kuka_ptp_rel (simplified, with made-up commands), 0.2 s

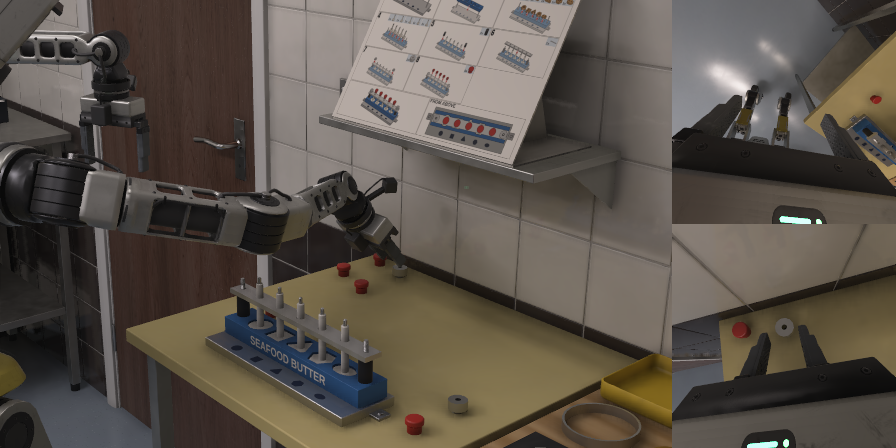R joints 67 50 -66 56 -129 52 39, 652 -499 50, 58 -28 -76, -44 -90 0, 40. L joints 118 5 -96 82 -62 91 -104, 401 -48 248, 0 0 -100, 0 -100 0, 110. Torso joints 434. Base. Camera -1106 -1205 757, 86 40 -32, 43 -90 0

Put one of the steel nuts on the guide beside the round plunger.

R: PTP_REL {A1 0.13, A2 -2.91, A3 0.06, A4 -5.97, A5 0.84, A6 -2.52, A7 -2.85}
L: PTP_REL {A1 0.04, A2 0.03, A3 0.02, A4 0.11, A5 0.01, A6 -0.02, A7 0.08}
